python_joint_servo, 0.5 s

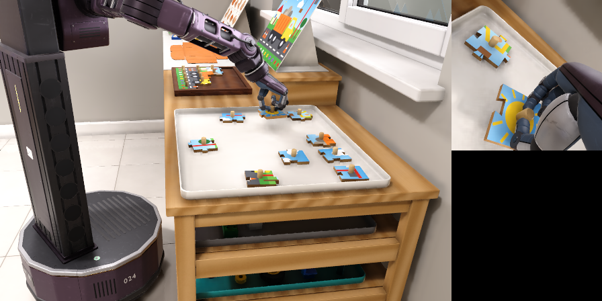R joints 77 108 -102 99 61 -36 49, 312 -588 791, 0 0 -100, 77 -63 0, 3, tips 14 27 90, 16 47 91, 6 37 57, -8 33 52, -18 33 46. Torso joints 558. Base. Camera -492 -1239 1161, 63 65 -43, 73 -69 2
arm.servo_j([1.352, 1.890, -1.785, 1.721, 1.056, -0.625, 0.854])
arm.gripper.move(0.003)
arm.move_thumb(0.014, 0.027, 0.090)
arm.move_index(0.016, 0.047, 0.091)
arm.move_middle(0.006, 0.037, 0.057)
arm.move_ring(-0.008, 0.033, 0.052)
arm.move_little(-0.018, 0.033, 0.046)
torso.move(0.558)
base.move(0.000, 0.000, 0.000)

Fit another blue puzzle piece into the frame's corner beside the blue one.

arm.servo_j([1.334, 1.820, -1.706, 2.005, 0.944, -0.725, 0.892])
arm.gripper.move(0.000)
arm.move_thumb(0.015, 0.031, 0.089)
arm.move_index(0.016, 0.045, 0.090)
arm.move_middle(0.006, 0.037, 0.055)
arm.move_ring(-0.008, 0.034, 0.049)
arm.move_little(-0.018, 0.034, 0.044)
